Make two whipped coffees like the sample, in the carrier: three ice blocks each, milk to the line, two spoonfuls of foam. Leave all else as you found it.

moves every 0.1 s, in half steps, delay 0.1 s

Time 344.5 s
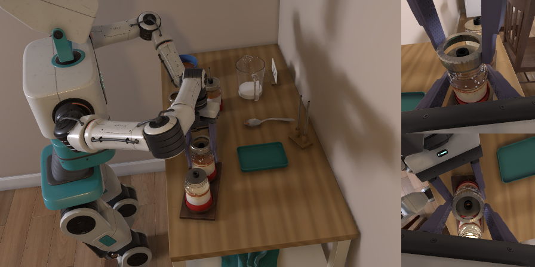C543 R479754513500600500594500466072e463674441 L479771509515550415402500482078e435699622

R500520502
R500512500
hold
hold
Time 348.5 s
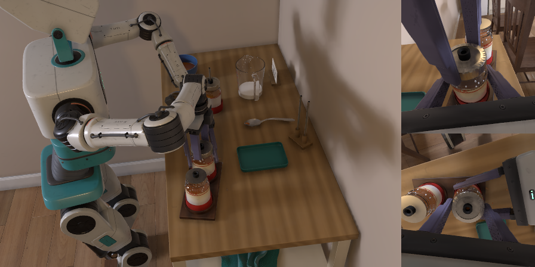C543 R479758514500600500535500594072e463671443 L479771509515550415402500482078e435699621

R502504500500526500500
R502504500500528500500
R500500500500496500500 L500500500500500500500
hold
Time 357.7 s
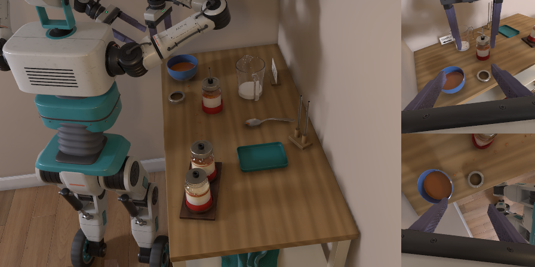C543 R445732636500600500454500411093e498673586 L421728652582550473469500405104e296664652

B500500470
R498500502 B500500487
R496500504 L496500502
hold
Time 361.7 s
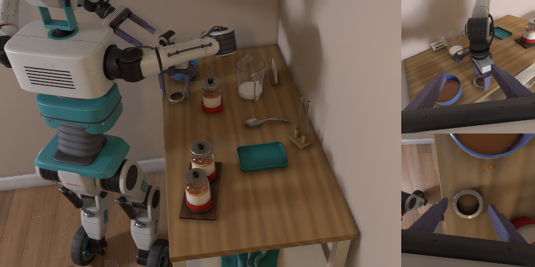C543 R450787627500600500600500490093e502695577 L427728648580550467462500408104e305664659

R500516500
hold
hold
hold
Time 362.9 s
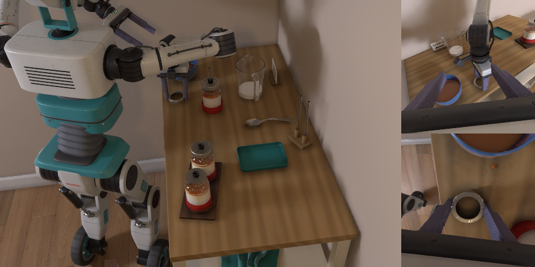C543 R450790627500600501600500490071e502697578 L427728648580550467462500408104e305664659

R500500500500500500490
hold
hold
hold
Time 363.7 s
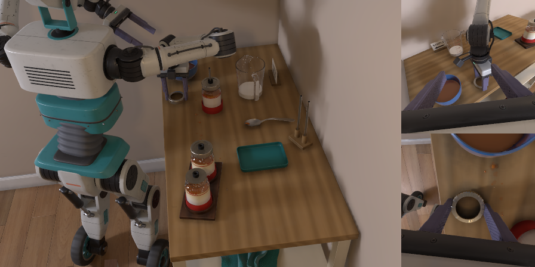C543 R450790627500600500600500490071e501697578 L427728648580550467462500408104e305664659

R488444517498494500500e495472515 L484462443e493484489
R478434536500490500500e487466533 L478450426e473450471
R467432552500486500500 L474444418
R462436560500484500500 L474446418
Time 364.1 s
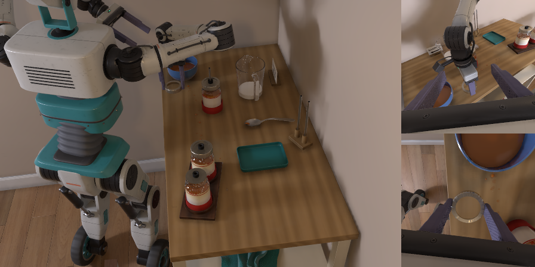C543 R447777633500600500600500496071e500692581 L423718634580550467462500408104e301657654

R459438567500484500500 L480458438
R455438569500482500500 L488474461
R455438569500482500500 L496488480
R457438571502482500500 L499496494
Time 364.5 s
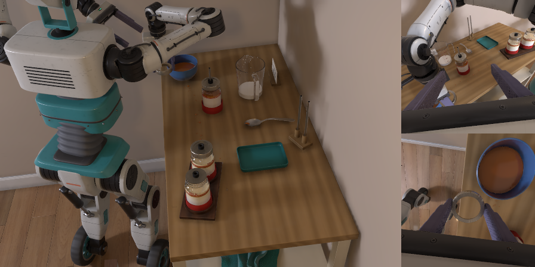C543 R437763647500600499600500509071e493686595 L419711622580550467462500408104e297647647

R457438571502482500500
R455438571502480500500
R455438571500480500500e439468551
R457438569500482500500
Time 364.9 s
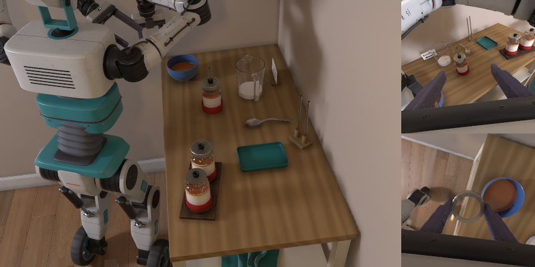C543 R428749663500600500597500524071e481680608 L419710622580550467462500408104e297647647

R457438569502482500500
R458442565502484500500
R469454551502488500500
R479470534502492500500
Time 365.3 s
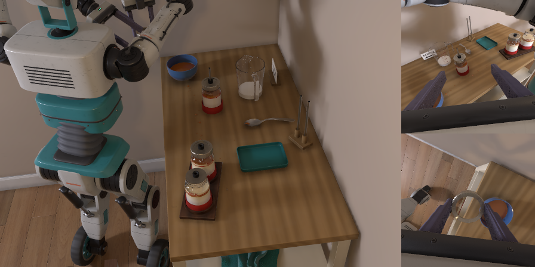C543 R418736677500600499593500536071e466674618 L419711622580550467462500408104e297647647

R491486515
R498496504
hold
hold
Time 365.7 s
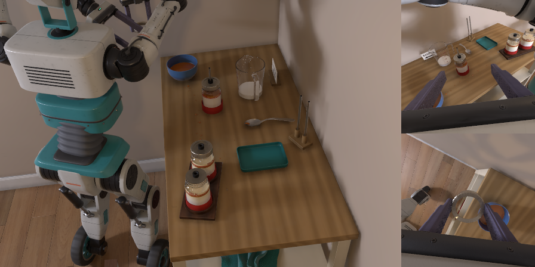C543 R417733681500600500592500538071e461673620 L419710622580550467462500408104e297647647

hold
B500500499
B500500495
B500500489
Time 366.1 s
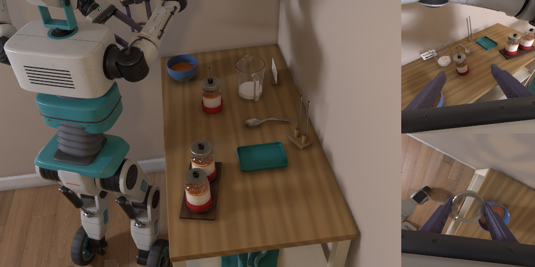C543 R417733680500600500592500538071e461673620 L420710621580550466461500408104e297647647

B500500482
B500500476
B500500470
B500500465
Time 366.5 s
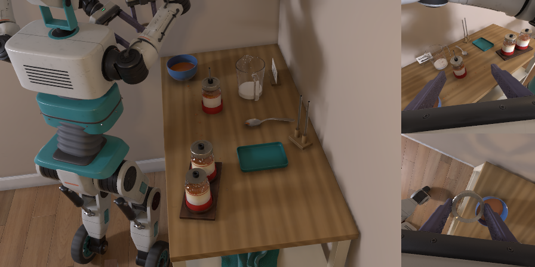C543 R424733677500600500595500532071e464673615 L423710618578550462456500410104e301647650

R502500500 B500500460
L502500498 B500500455
B500500449
B500500444
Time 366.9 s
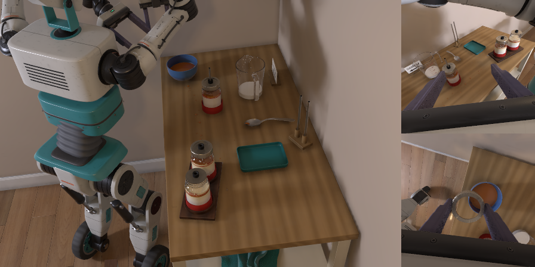C543 R439733669500600500598500520071e470673603 L431710610572550452444500417104e313647658

R500500498 B500500440
B500500437
B500500433
R502500500 B500500429
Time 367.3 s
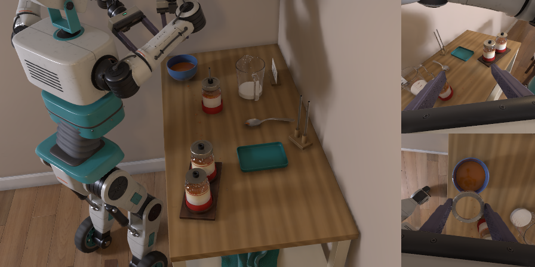C543 R459733653500600500600500501071e477673583 L439710597562550439430500429104e332647666

B500500426
B500500424
B500500421
B500500419
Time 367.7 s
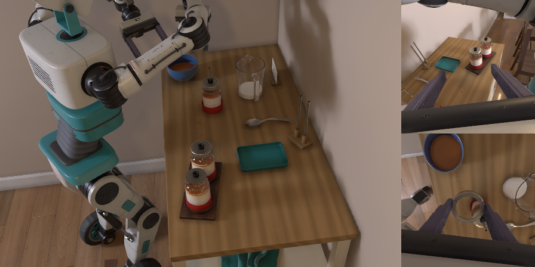C543 R478733629500600500597500478071e479673557 L446710579546550427415500447104e357647671

B500500418
B500500418
B500500417
B500500417
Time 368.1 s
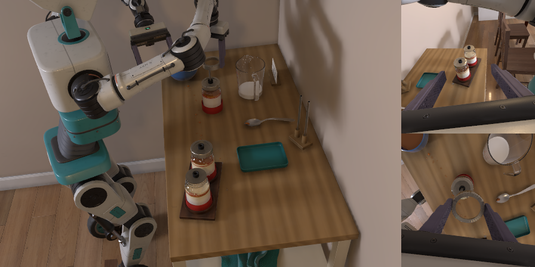C543 R492733598500600500589500454071e475673529 L449710558526550417404500470104e386647669

B500500417
B500500418
B500500419
B500500421
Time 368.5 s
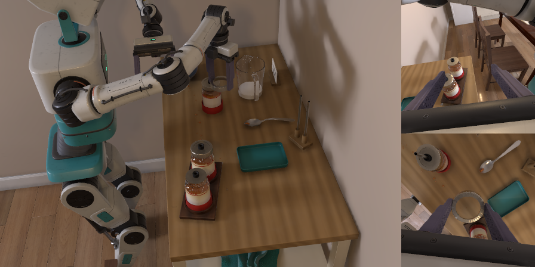C543 R498733565500600500574500433071e464673502 L446710537504550414400500496104e414647661

B500500423
B500500425
B500500428
B500500432
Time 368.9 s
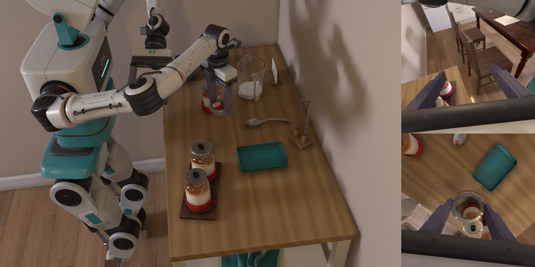C543 R496733533500600500556500417071e448673480 L439710519483550415402500519104e437647647

B500500436
B500500439
B500500443
B500500448
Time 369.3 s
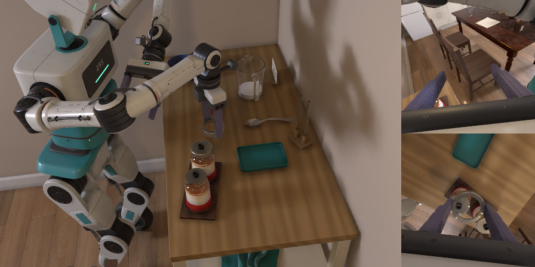C543 R489733509500600500539500408071e430673466 L430710506467550420408500538104e453647631

R500500502 B500500454
B500500459
B500500464
B500500469
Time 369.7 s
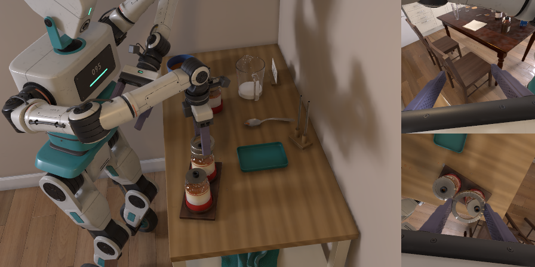C543 R480733492500600500525500403071e416673457 L422710498456550425414500551104e463647617

B500500475
R500500502 L502500502 B500500481
B500500487
R500500502500498500500 B500500493
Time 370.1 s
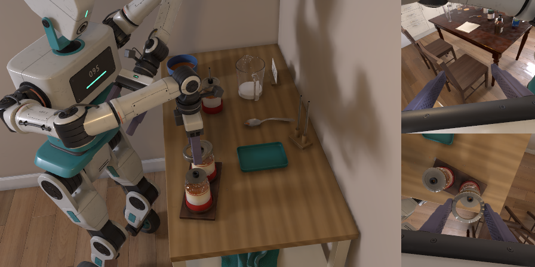C543 R475733484500600500518500402071e408673454 L417711494451550429418500557104e467647609

hold
hold
hold
hold
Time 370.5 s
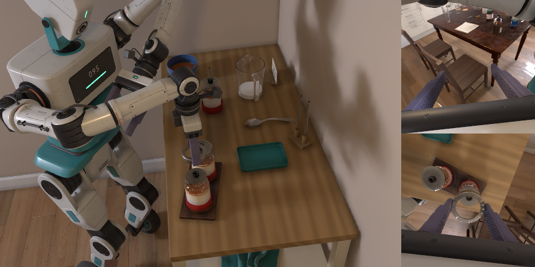C543 R475733484500600500518500402071e406673453 L417710494450550429418500557104e468647608

hold
hold
R502512502 L506506499500494500500
R504526502 L512512497500488500500
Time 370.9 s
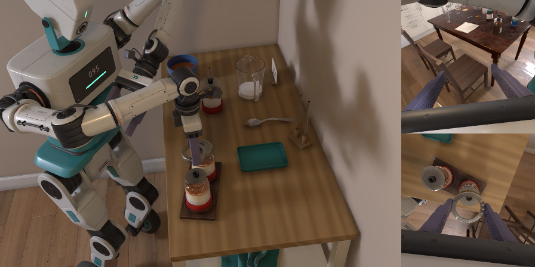C543 R475733484500600500518500402071e407673453 L417711493451550429418500557104e468647608

R508546501500498500500 L519520492500478500500
R512558503 L525528491500470500500
R510550503500498498500 L529532491500466500500
R506534501 L531532493500464500500
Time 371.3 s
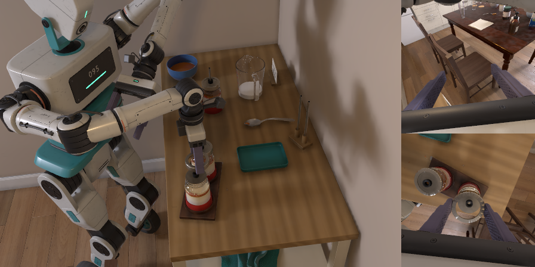C543 R477744484500600500519500402071e408678453 L422716492465550421409500541104e468647608

R502516500 L531532493500464500500
L533532493500466500500
L533532493500466500500
L531532493500464500500e499504454
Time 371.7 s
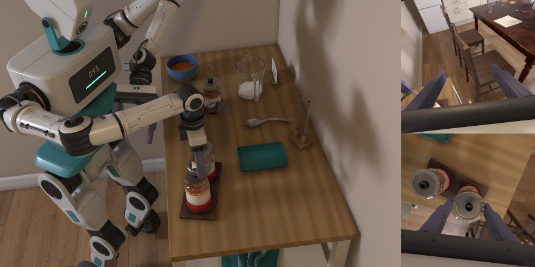C543 R477747484501600500520500402071e409680453 L429723490487550414401500515104e469648604

R500500500 L532532495500464500500
L534532495500464498500
L534532497500464500500
L532532497500464500500e493510434
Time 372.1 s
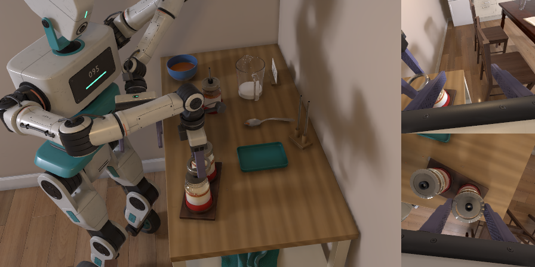C543 R477747484501600500520500402071e409680453 L436730489511550414401500487104e469650593

L532532497500466500500
L532532497500466500500
L534532497500464500500
L532532499500464498500e479524430
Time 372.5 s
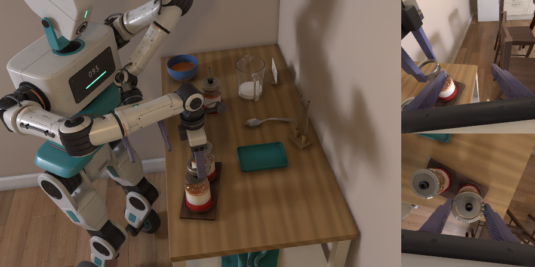C543 R477747484501600500520500402071e409680453 L443737488533550420408499461104e467655578

L530532499500464498500e477522434
L530532501500464500500
L530532501500466500500
L530532501500466500500
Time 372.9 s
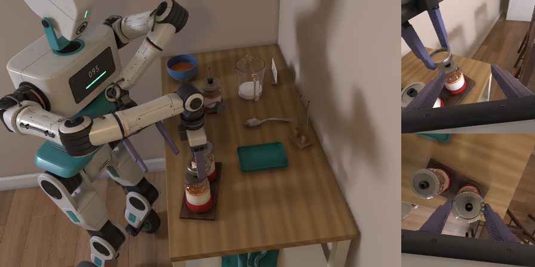C543 R477747484501600500520500402071e409680453 L450745488554550432422500438104e463661564

L530532501500464500500
L528532501500464500500
L526532501500466500500e497560468
L526532503500466500500
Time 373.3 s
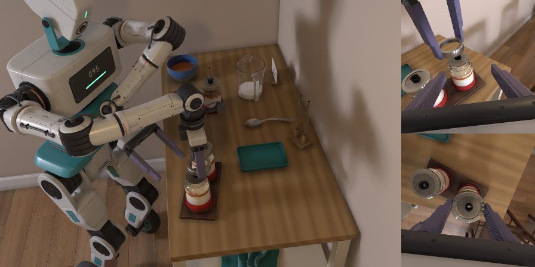C543 R477747484501600500520500402071e409680453 L457752488570550449441500419104e460671554

L528532503500466500500
L524530502500468500500
L518522502500476500500
L512514503500484500500
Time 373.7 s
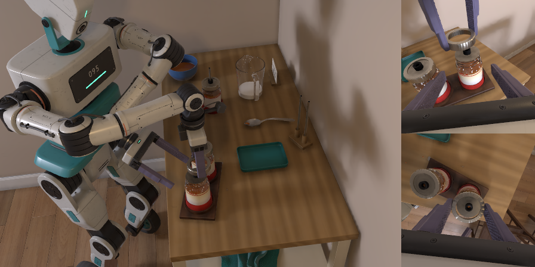C543 R477747484501600500520500402071e409680453 L462759489581550468464500407104e458682548

hold
L500502500
hold
hold
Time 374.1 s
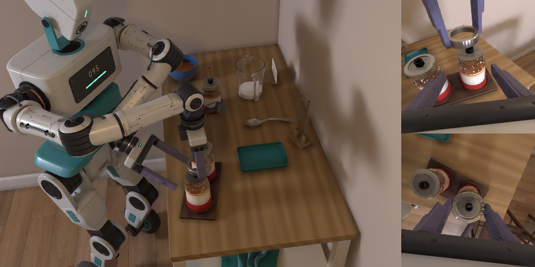C543 R477747484501600500520500402071e409680453 L463760489582550472468500405104e457685547

hold
hold
hold
hold
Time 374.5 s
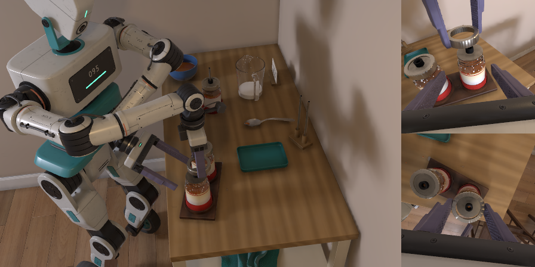C543 R477747484501600500520500402071e409680453 L463760489582550472468500405104e457685547

hold
L507508491
L516518482e502518500
L526526479e511536505
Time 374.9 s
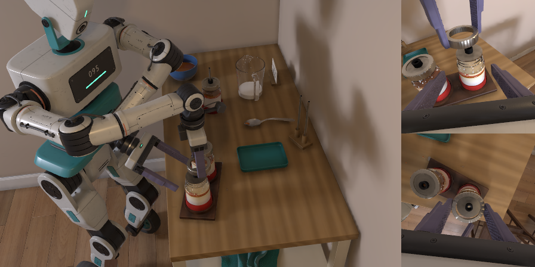C543 R477747484501600500520500402071e409680453 L464761488582550472468500405104e457686547

L536528480e517536512
L544530481e520540514
L548532481e518536514
L543526486e511526513
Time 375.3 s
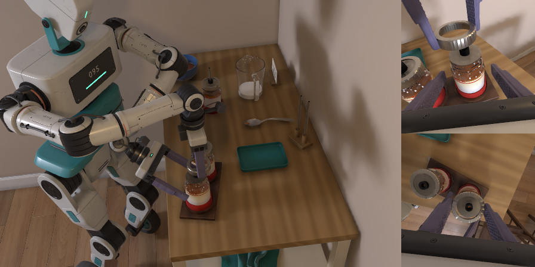C543 R477747484501600500520500402071e409680453 L473767483582550473468500405104e460694549

L529520491e514524515
L516506494e507514507
L504502500500500500500
hold
